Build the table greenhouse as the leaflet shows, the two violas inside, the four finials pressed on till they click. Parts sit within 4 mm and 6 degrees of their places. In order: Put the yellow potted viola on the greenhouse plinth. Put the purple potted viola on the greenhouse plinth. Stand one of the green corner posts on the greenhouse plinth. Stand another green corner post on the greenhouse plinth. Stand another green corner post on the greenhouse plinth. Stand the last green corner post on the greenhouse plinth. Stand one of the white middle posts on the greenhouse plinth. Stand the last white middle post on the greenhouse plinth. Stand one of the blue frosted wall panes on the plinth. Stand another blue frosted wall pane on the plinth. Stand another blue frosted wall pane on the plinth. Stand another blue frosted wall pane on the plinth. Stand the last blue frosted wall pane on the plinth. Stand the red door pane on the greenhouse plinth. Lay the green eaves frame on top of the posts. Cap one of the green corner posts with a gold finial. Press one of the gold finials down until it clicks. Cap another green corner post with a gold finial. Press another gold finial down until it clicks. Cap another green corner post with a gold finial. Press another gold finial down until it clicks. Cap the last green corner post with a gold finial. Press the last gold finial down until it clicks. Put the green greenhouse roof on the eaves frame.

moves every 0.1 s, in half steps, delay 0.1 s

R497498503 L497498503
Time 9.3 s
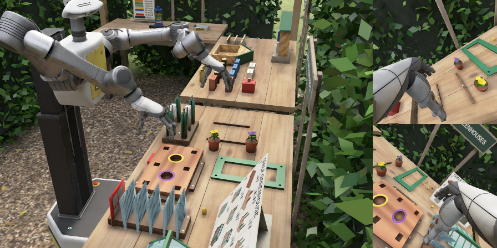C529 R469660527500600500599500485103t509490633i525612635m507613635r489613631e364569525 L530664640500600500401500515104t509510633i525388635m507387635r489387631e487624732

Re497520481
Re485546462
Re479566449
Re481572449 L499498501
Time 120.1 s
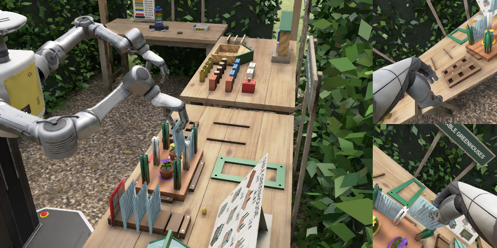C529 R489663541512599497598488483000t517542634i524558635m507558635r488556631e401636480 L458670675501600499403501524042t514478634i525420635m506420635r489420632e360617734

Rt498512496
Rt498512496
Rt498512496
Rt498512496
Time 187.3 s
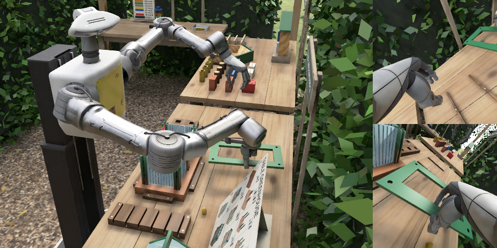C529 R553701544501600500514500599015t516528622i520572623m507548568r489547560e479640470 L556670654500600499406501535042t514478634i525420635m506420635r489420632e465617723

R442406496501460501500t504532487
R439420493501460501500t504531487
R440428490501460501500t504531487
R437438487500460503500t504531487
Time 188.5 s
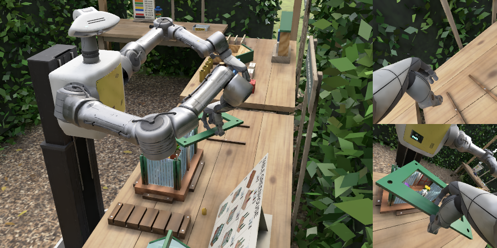C529 R518666539501600500436501577015t516529622i520572623m507548567r489547560e474626462 L556670654500600499406501535042t514478634i525420635m506420635r489420632e466617723

R444484515500458503500t505532487e513490518
R445490525500460503500t505531487
R447496534500460503500t505531487
R448504544501460501500t505531487
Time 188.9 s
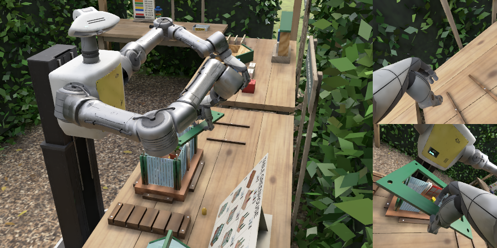C529 R507664543501600500417501556015t516529622i520572623m507548567r489547560e477624466 L556670654500600499406501535042t514478634i525420635m506420635r489420632e466617723

R452516548501460501500t505532487
R458538549501466501500
R467552544500472503500
R477550529500482503500
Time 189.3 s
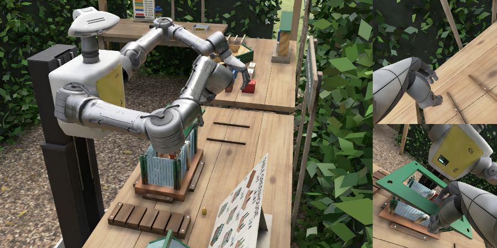C529 R499668551500600500406500535015t516529622i520572623m507548567r489547560e481627472 L556670654500600499406501535042t514478634i525420635m506420635r489420632e466617723

R489536512
R496518501
hold
hold
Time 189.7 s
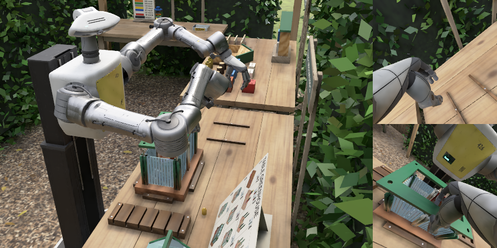C529 R496676555499600500404499527015t516529622i520572623m507548567r489547560e483633476 L556670654500600499406501535042t514478634i525420635m506420635r489420632e466617723

hold
R496506501503504500500e499500499
R493516504506506500500
R491524502506506500500
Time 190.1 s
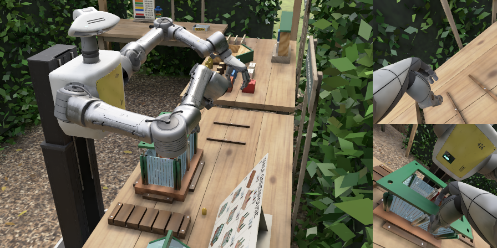C529 R496677556499600501404499529015t516529622i520572623m507548567r489547560e483633476 L556670654500600499406501535042t514478634i525420635m506420635r489420632e466617723

R494524500
R497522500503502500500
R497518500
R496522498
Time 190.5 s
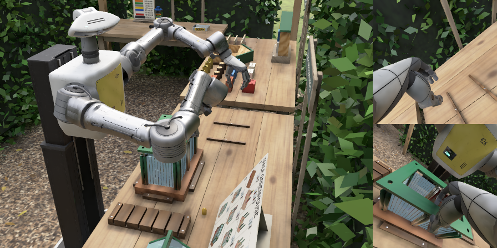C529 R496682556499600503405499531015t516529622i520572623m507548567r489547560e482637474 L556670654500600499406501535042t514478634i525420635m506420635r489420632e466617723

R496524498
R497522500
R497516500
R497508500
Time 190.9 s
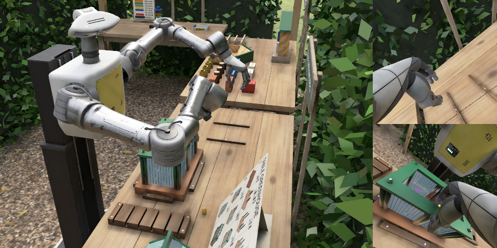C529 R495688556500600503405499531015t516529622i520572623m507548567r489547560e482641474 L556670654500600499406501535042t514478634i525420635m506420635r489420632e466617723

R497502497
hold
hold
Rt505524491i503476489
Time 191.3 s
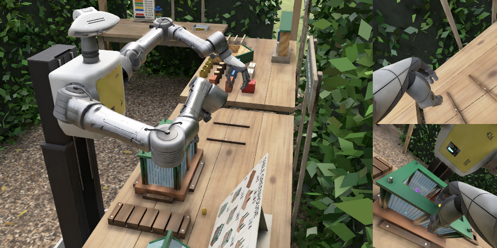C529 R495688556500600503405498531015t516529622i520572623m507548567r489547560e482641474 L556670654500600499406501535042t514478634i525420635m506420635r489420632e466618723

Rt502509498i501491497
Rt500499500i499500500
R497500500500498500500
Rt500499500i499500500
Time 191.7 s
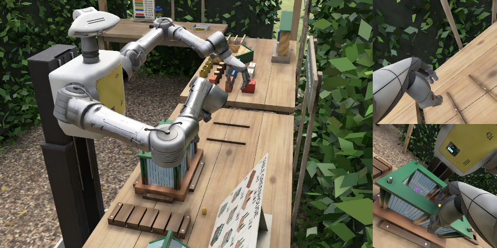C529 R495688556499600503405498531018t516527622i520573623m507548567r489547560e482641474 L556670654500600499406501535042t514478634i525420635m506420635r489420632e466618723

R497498500i499501500
R497494497t500498500i499503500
R497490497t499494500i498507500m500499504r500499503
R497482500t498490501i497510501m500499506r500497506
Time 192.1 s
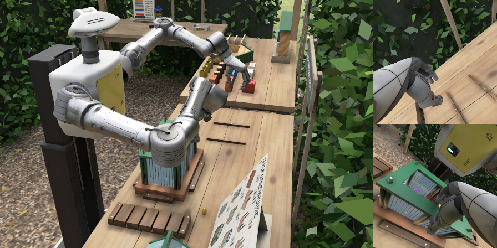C529 R495687556499600503405498530022t515524622i519577624m507548568r489547561e482641474 L556670654500600499406501535042t514478634i525420635m506420635r489420632e466618723

R497470500t498491503i497509503m500500508r500497507
R497448500t499495503m500500507r500498507
R499430499t501505499i500498499m500500507r500499506
R504430496500506500500i500495497e503454500
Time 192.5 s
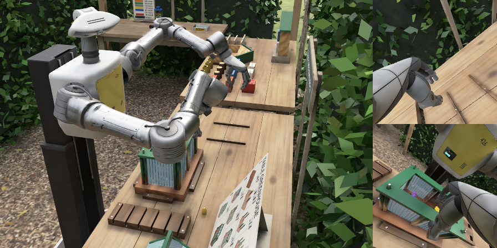C529 R495678556500600503405499530033t514517625i516585626m507547578r489543570e482635474 L556670654500600499406501535042t514478634i525420635m506420635r489420632e466617723

R512442492500514500500i500495498e497458494
R521464487499526501500i500496499
R531484483499534501500t500499500
R535498482499538501500
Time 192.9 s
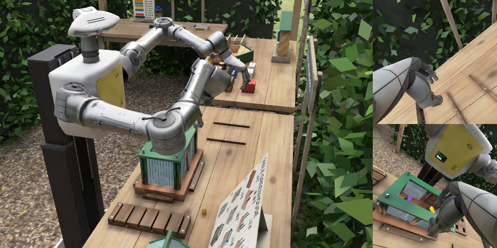C529 R500670554499600502411498545025t515522622i517579623m507547580r489543572e481629471 L556670654500600499406501535042t514478634i525420635m506420635r489420632e466617723

R538502482500540500500i500497499
R536506483500540500500t500508498i501490497m500500497r500501498
R536508481500540500500t500501499i500499500m499500500r500501500
R536510481500540500500i499504501m500500501
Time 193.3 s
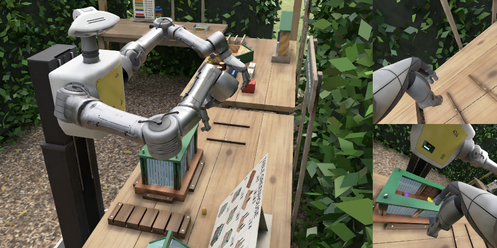C529 R507671552499600502425498566019t515525622i518573622m507547579r489544571e479630468 L556670654500600499406501535042t514478634i525420635m506420635r489420632e466617723

R536512481500540500500t499497501i499506502r500500501e487498479
R538512482500540500500t500499501
R536512483500540500500
R535514482500540500500
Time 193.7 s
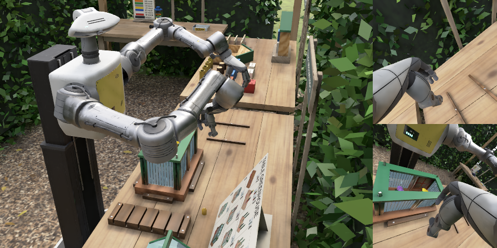C529 R515673548499600502446498584024t515522622i517579624m507547581r489544571e475630464 L556670654500600499406501535042t514478634i525420635m506420635r489420632e466618723

R535516482499540499500
R536516481499538499500
R538516482500538500500
R538518482500540500500
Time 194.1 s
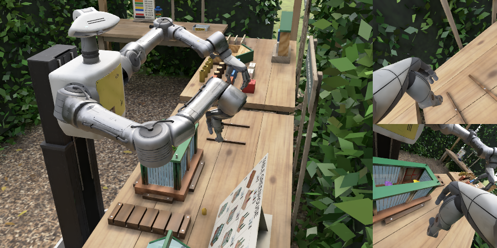C529 R523677545499600501471498596024t515523622i517579624m507547581r489544571e473631460 L556670654500600499406501535042t514478634i525420635m506420635r489420632e466617723

R535518482499540499500
R535518482499540499500e491496490
R535518482500540497500
R536520483500540497500
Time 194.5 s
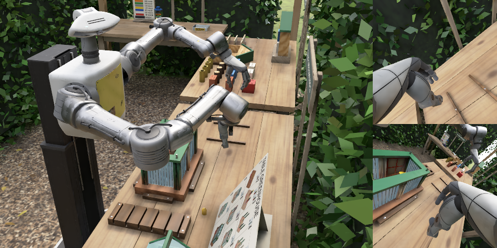C529 R532681541499600501500499600024t515523622i517579624m507547581r489544571e471631458 L556670654500600499406501535042t514478634i525420635m506420635r489420632e466617723

R535522482500540500500
R538522482500540500500
R538522482499540499500
R536522483499540499500
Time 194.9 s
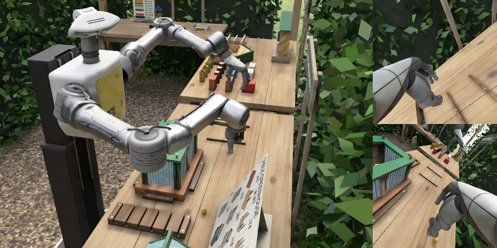C529 R541686538499600501531499595024t515523622i517579624m507547581r489544571e469632456 L556670654500600499406501535042t514478634i525420635m506420635r489420632e466617723

R535522482499540499500
R535524482500540497500
R535526482500540497500
R536528483499540499500
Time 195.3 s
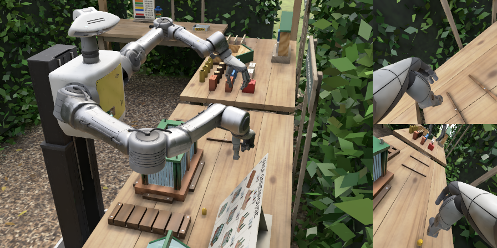C529 R548691535499600501554499584024t515523622i517579624m507547581r489544571e469633456 L556670654500600499406501535042t514478634i525420635m506420635r489420632e466617723

R536530483499540499500e509510510
R536530483499540499500e512514513
R536530483499540499500e509526513
R536534483499540499500
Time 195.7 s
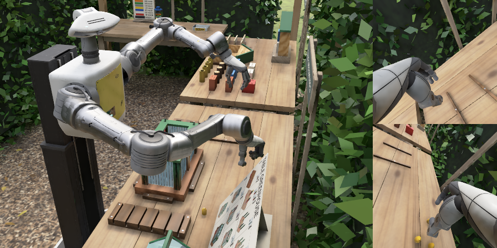C529 R557698531499600501577500563024t515523622i517579624m507547581r489544571e470637458 L556670654500600499406501535042t514478634i525420635m506420635r489420632e466617723

R536538481499540499500
R533542483499538499500
R530544486499534499500
R519540491499524499500
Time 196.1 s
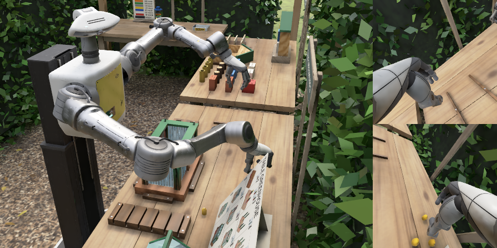C529 R564706528499600501591501541024t515523622i517579624m507547581r489544571e472645462 L556670654500600499406501535042t514478634i525420635m506420635r489420632e466617723

R510532493499514499500
R503518497
hold
hold
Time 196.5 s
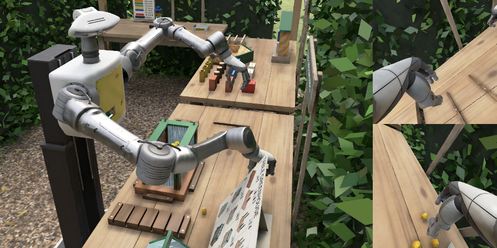C529 R566711527499600500594501535024t515523622i517579624m507547581r489544571e473649463 L556670654500600499406501535042t514478634i525420635m506420635r489420632e466617723

hold
R497508500
R499520501
R500540500499500499500
R500556500
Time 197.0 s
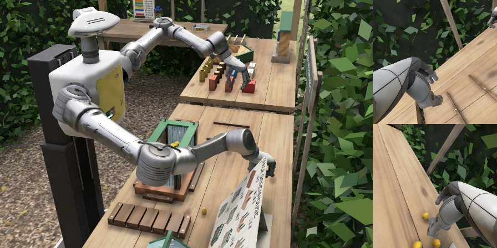C529 R566713528500600500594500535024t515523622i517579624m507547581r489544571e473650464 L556670654500600499406501535042t514478634i525420635m506420635r489420632e466617723

R497562500
R497554500t500502500i500498500e498530513
R497538500t501505500i501495500
R499524499t501505500i501495500
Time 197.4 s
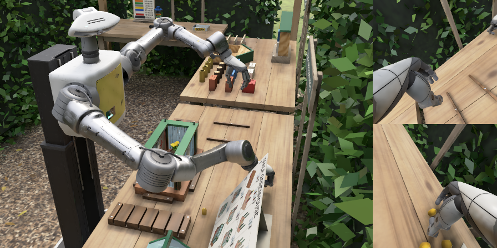C529 R567725528500600500594500535023t515523622i517578624m507547581r489544571e473657466 L556670654500600499406501535042t514478634i525420635m506420635r489420632e466617723

R499512499t501505500i501495500
Rt501505500i500495500
Rt501505500i500495500
Rt501505500i501495500
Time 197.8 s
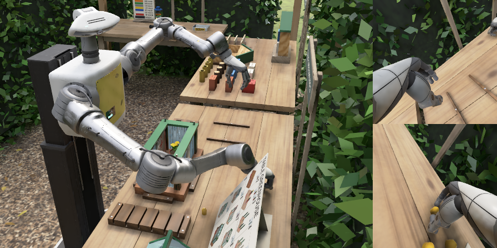C529 R567728528500600500594500535011t516531622i518570624m507547581r489544571e473659467 L556670654500600499406501535042t514478634i525420635m506420635r489420632e466617723

Rt501505500i501495500
Rt501505500i501495500
Rt501505500i500495500
Rt500502499i500498499
